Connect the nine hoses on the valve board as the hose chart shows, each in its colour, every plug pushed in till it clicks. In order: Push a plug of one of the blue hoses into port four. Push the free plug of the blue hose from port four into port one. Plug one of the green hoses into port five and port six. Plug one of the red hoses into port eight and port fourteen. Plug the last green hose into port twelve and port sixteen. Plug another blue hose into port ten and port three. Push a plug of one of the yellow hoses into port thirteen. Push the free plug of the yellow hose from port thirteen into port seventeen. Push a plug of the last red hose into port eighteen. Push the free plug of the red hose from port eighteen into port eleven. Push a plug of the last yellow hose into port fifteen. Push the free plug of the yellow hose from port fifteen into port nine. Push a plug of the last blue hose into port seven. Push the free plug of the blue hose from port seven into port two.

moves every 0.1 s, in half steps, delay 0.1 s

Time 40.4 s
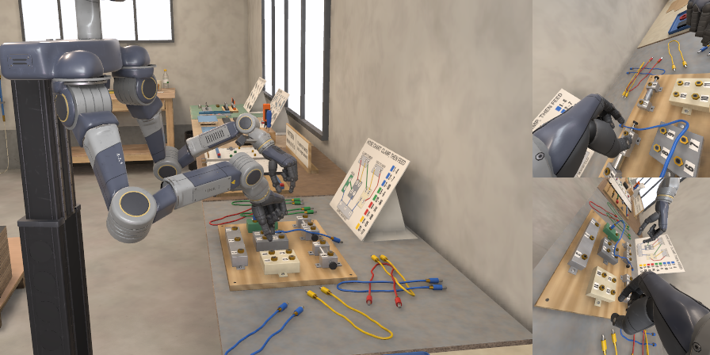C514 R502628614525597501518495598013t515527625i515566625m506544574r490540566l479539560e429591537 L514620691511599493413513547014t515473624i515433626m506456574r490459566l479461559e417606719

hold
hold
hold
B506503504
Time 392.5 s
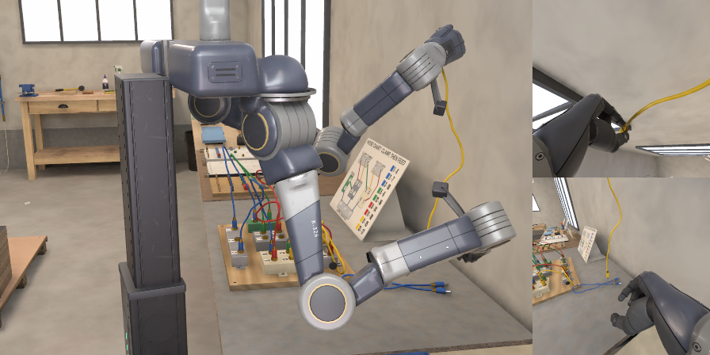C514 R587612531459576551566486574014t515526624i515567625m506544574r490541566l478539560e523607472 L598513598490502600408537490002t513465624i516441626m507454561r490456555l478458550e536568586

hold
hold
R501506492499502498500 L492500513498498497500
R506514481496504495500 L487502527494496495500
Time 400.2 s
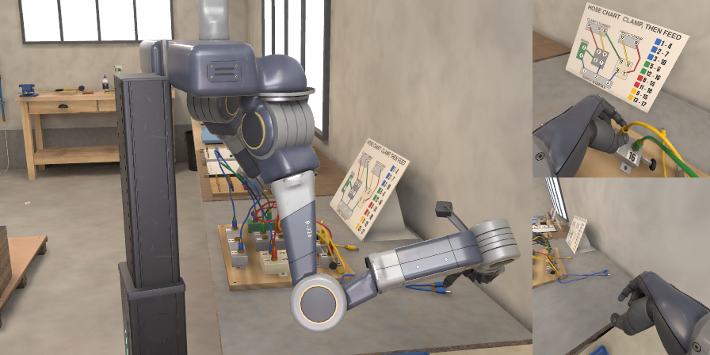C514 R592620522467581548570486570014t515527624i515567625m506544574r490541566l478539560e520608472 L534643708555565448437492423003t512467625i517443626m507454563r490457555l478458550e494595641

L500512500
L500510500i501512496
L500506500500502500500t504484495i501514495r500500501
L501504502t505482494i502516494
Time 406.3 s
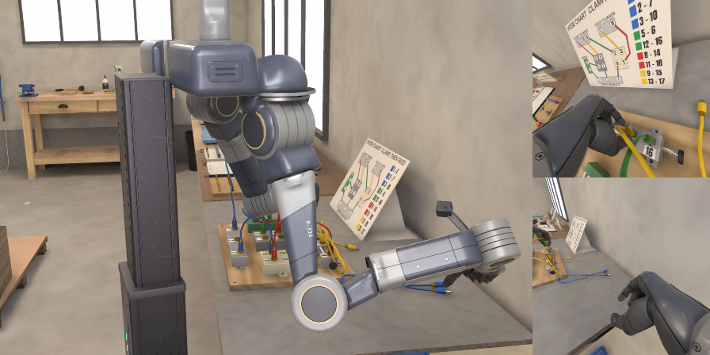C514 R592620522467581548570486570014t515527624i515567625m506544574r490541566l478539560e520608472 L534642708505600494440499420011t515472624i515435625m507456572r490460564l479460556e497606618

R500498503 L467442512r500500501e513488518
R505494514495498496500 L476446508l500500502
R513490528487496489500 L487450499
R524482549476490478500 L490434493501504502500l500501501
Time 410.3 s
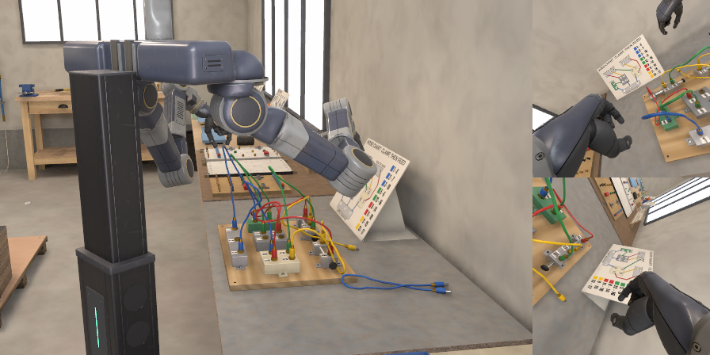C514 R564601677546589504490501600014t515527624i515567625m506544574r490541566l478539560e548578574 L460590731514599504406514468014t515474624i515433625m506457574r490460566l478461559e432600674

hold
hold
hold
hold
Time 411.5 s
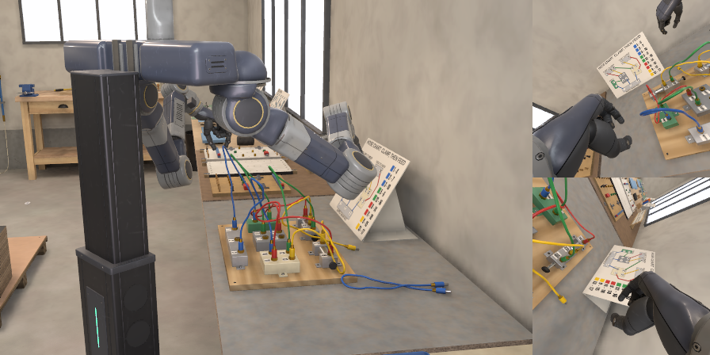C514 R565605677545589504490500600014t515527624i515567625m506544574r490541566l478539560e546580575 L461594730513599504406514468014t515474624i515433625m506457574r490460566l478461559e430602672

R495592504500502497500 L494594505500498500500
R495596504502502496500e476532498 L494590502
R495598504 L496570501
R495598504500500497500 L496544501
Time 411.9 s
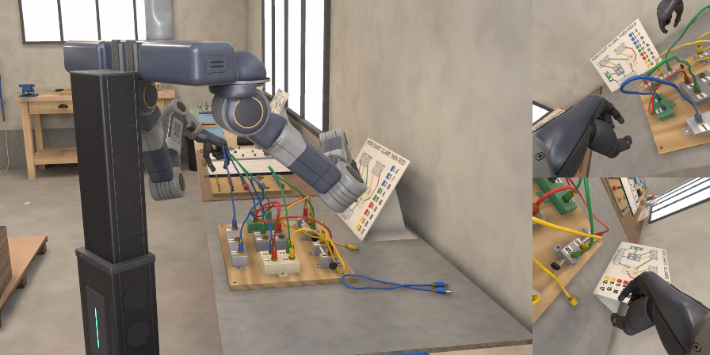C514 R564625679547588504491500600014t515527624i515567625m506544574r490541566l478539560e541588574 L459613732513599504406514467014t515474624i515433625m506457574r490460566l478461559e426608661

R495594504500500497500 L497520500
R495586504500500497500
R498564501
R497540500502500499500
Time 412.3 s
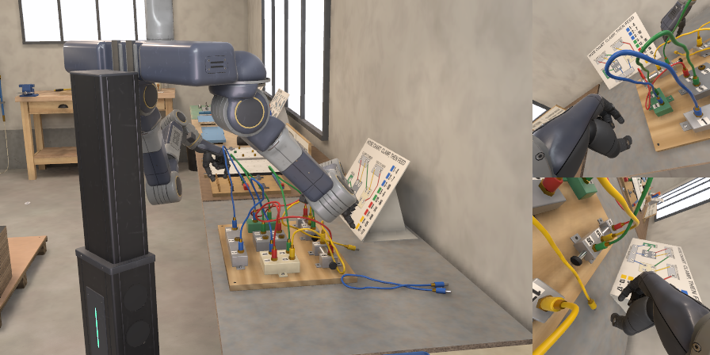C514 R563646680549587504491500600014t515527624i515567625m506544574r490541566l478539560e535594575 L459620732513599504406514467014t515474624i515433625m506457574r490460566l478461559e425610658

R499518498
hold
hold
hold
hold
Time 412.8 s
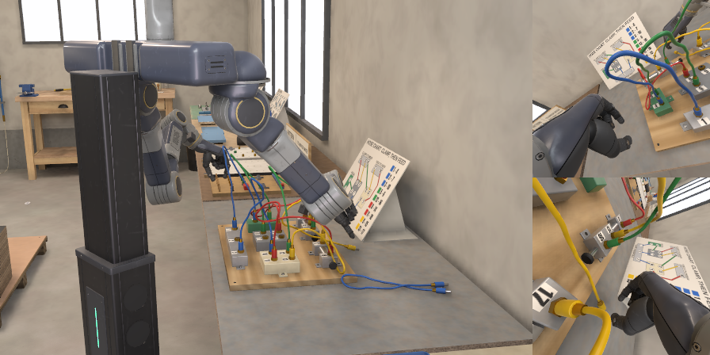C514 R563652681549587504491500600014t515527624i515567625m506544574r490541566l478539560e533595576 L459620732513599504406514467014t515474624i515433625m506457574r490460566l478461559e425610658

R499514498
R498532497
R498540497
R499538498
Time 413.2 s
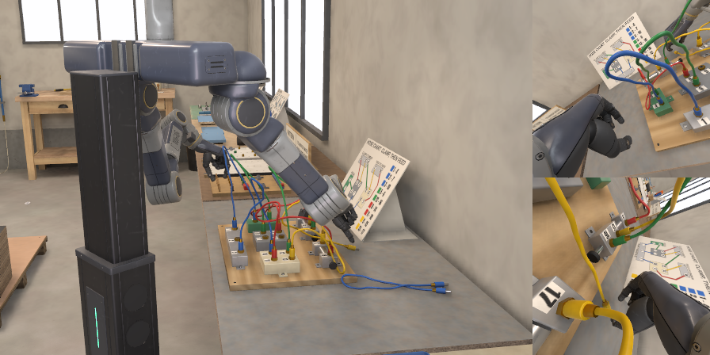C514 R563656680549587504491500600014t515527624i515567625m506544574r490541566l478539560e532595576 L459620732513599504406514467014t515474624i515433625m506457574r490460566l478461559e425610658

R500532497
R499524496e499496508
R498512497
hold
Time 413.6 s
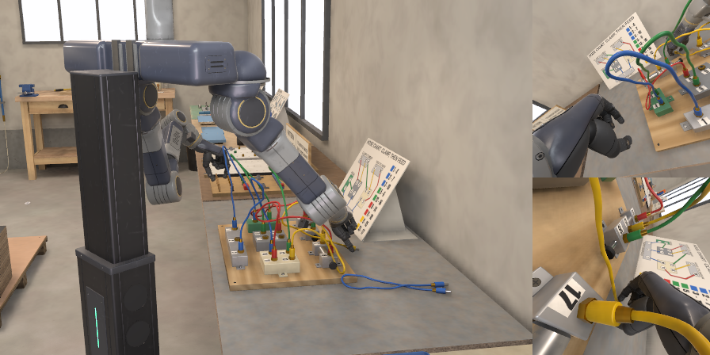C514 R563663680549587504491500600014t515527624i515567625m506544574r490541566l478539560e531596578 L459619732513599504406514467014t515474624i515433625m506457574r490460566l478461559e425610658

hold
Rt500504500i500497500
Rt500505500i500496500
Ri500496500
Rt500504500i500495500
Rt500504500i500495500
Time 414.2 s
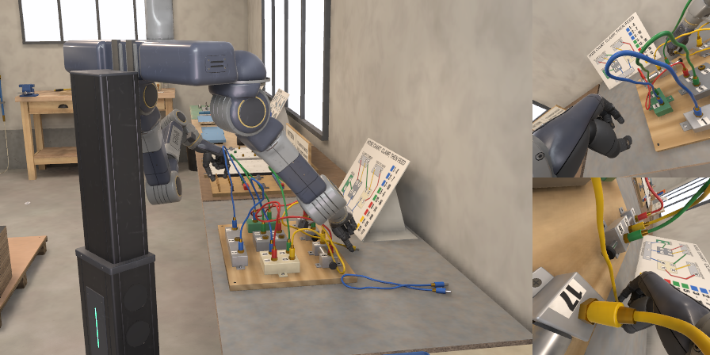C514 R563663680549587504491500600008t515531624i515564625m506544574r490541566l478539560e531596578 L459620732513599504406514467014t515474624i515433625m506457574r490460566l478461559e425609658

Rt500504500i501495500
Rt500504500
Rt500503499i501496499r500500499
Rt501508497i501491497m500500497r500500497l501500498
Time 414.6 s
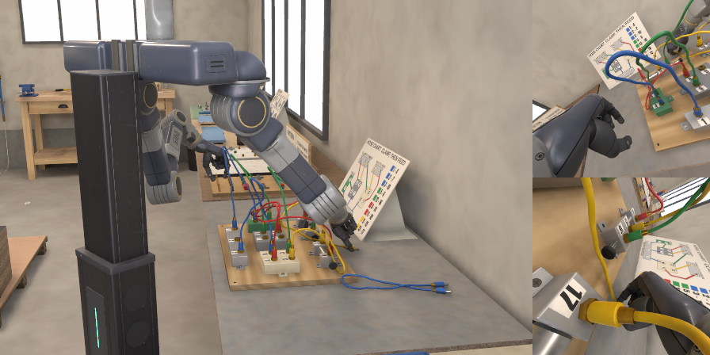C514 R563663680549587504491500600004t515533625i516560626m506544574r490541566l478539560e531596578 L459620732513599504406514467014t515474624i515433625m506457574r490460566l478461559e425609658

Rt501512496i502487495
Rt501512496m500500497r500500497l501500497
Rt501513496i502488496m500500497r500500497
Rm500500497l501500498
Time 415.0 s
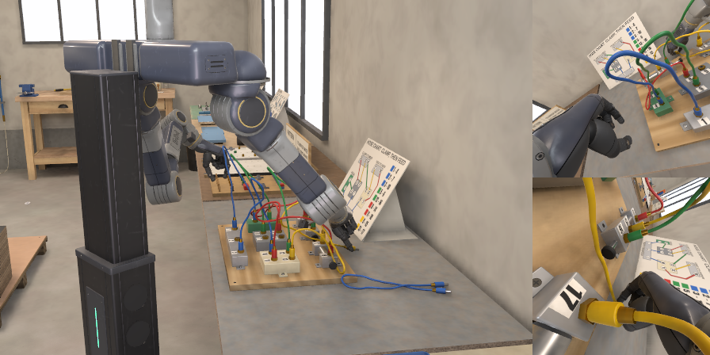C514 R563663680549587504491500600002t515534624i516559625m506544572r490541564l479539557e531596578 L459620732513599504406514467014t515474624i515433625m506457574r490460566l478461559e425609658

Rm500500497r500500497l501500498
hold
Rm500500497r500500497l500500498
hold
R499496498500502500500t502516495i502484494m500500497r500501497l500501498 L498500497
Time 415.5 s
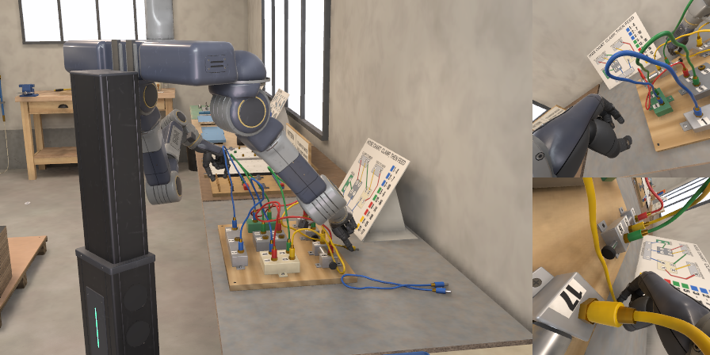C514 R563663680549587504491500600002t515534624i516559625m506544568r490540560l479539554e531596578 L459620732513599504406514467014t515474624i515433625m506457574r490460566l478461559e425609658

R496480498499504506500t503526489i504474488 L490500490
R490460497499506513500t504533484i506468483m500501498 L481498481
R483430497501510524500m500501498r500501499l500501499 L472498471
R469408498501516539500i506468483 L464498464
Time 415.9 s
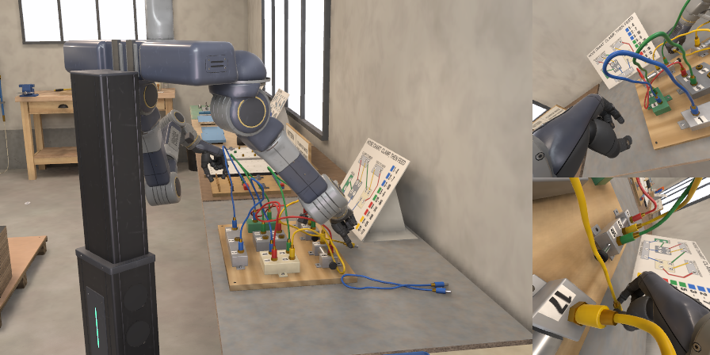C514 R562659680545589503494500600001t515535624i516559625m507544565r490541557l479540552e532595577 L457620730513599504406514467014t515474624i515433625m506457574r490460566l478461559e424610657

R455400496501520549500l500501499 L466498468500502500500
R441404494502522553500m500500499r499501499e518484501 L476498478
R430412492503522555500 L489500488
R421426491507524557500 L496500495
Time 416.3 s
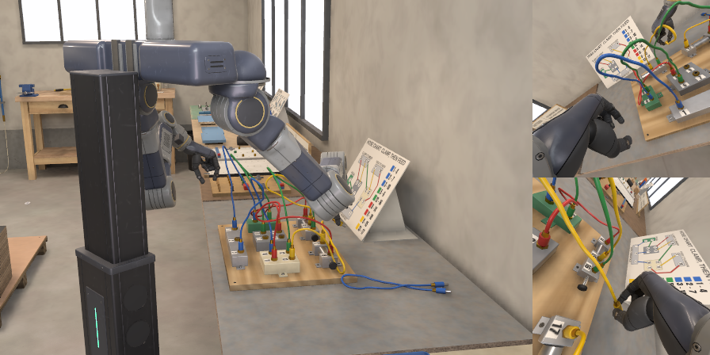C514 R552639680513599500509499600001t515536624i516559625m507545563r490542557l478541551e536592576 L450619724513599505406514468014t515474624i515433625m506457574r490460566l478461559e422612653

R413448489511524559500
R409470487512524561500
R412498485517526560500
R419522488520526557500
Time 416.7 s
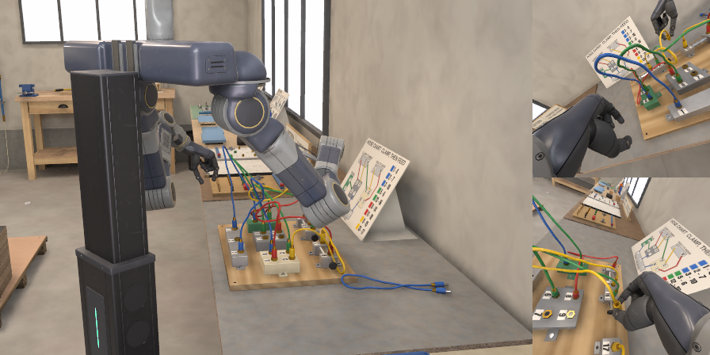C514 R534628678476597507524499597001t515536624i516559625m507545563r490542556l478542551e531598572 L450620724513599504406514468014t515474624i515433625m506457574r490460566l478461559e422612652

R432544488518522551500
R446554490516518543500
R464550492513514528500
R478538494508508514500
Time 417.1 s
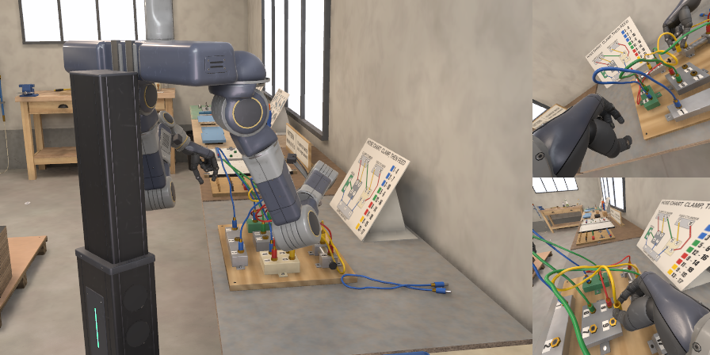C514 R515635677440574529543500590001t515536624i516559625m507545563r490542556l478542551e514609563 L450620724513599504406514468014t515474624i515433625m506457574r490460566l478461559e422612652

R490520497
R496506498501500502500
hold
hold
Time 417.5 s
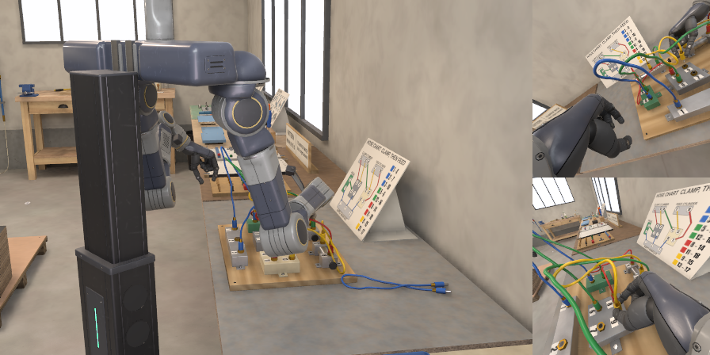C514 R512640677436569534547500588001t515536624i516559625m507545563r490542556l478542551e509611561 L450620724513599504406514468014t515474624i515433625m506457574r490460566l478461559e422612652

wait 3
L498498497
hold
Rt506532485r500501499
hold
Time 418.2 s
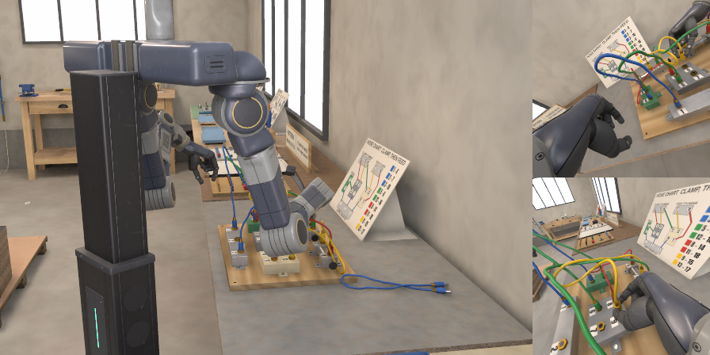C514 R512640677436569534547500588001t515536624i516559625m507545563r490542556l478542551e509611561 L450620724513599504406514468014t515474624i515433625m506457574r490460566l478461559e422612652

hold
hold
hold
hold
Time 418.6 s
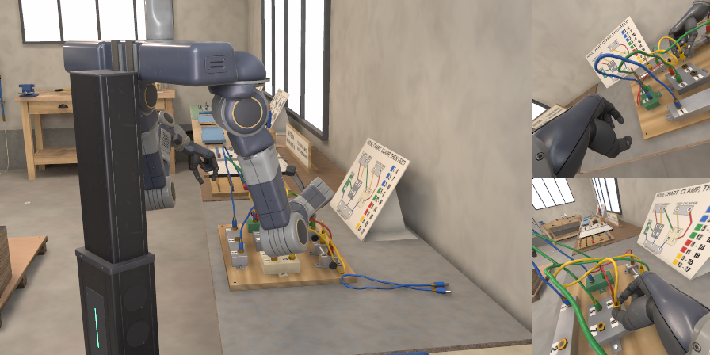C514 R512640677436569534547500588001t517536624i516558625m507545563r490543556l478542551e509611561 L450620724513599504406514468014t515474624i515433625m506457574r490460566l478461559e422612652

Rt501532485
Rt499528487i506471486
Rt497520492i504478491m500500499l500501499
R499502498502500496500t496514495i503484494
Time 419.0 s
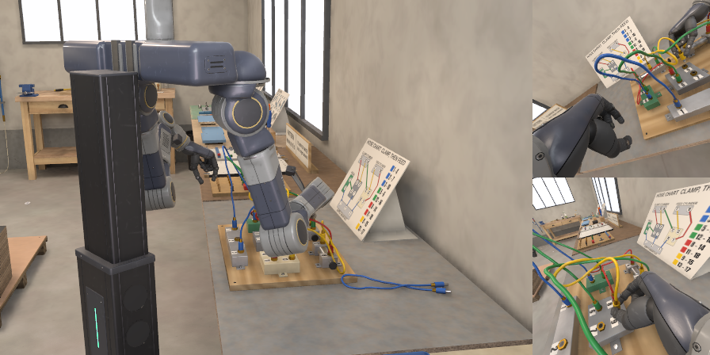C514 R512640677436569534547500588001t520536624i516559625m507545563r490543556l478542551e509611561 L450620724513599504406514468014t515474624i515433625m506457574r490460566l478461559e422612652

R499508496506500491500
R499512496506500488500
R496516495508500487500m500500501l500499500
R498514497507500490500
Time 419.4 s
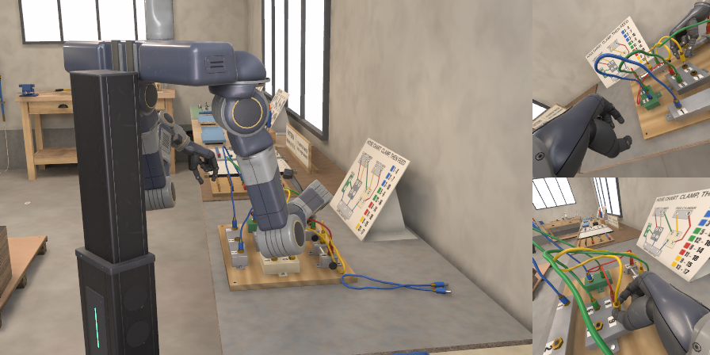C514 R512642676440571536546495588002t516535624i516559625m507545562r490543555l478543550e507612560 L450620724513599504406514468014t515474624i515433625m506457574r490460566l478461559e422612652

R498514497
R499512498
R499510498t501516494i503482493e506498498
R499510496t501518493i503480492e506498498
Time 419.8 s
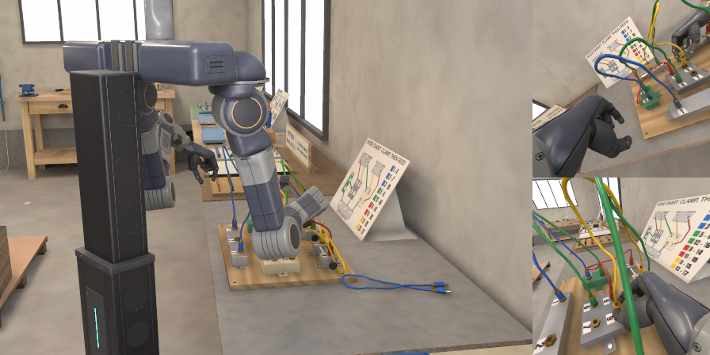C514 R512645676443573538546490588002t516535624i516559626m507545563r490543555l477542550e505613560 L450620724513599504406514468014t515474624i515433625m506457574r490460566l478461559e422612652

R501510494t501520492i503478490
R499510496t501523490i504475488
Rt501526489i503472486
Rt502530486i502469484
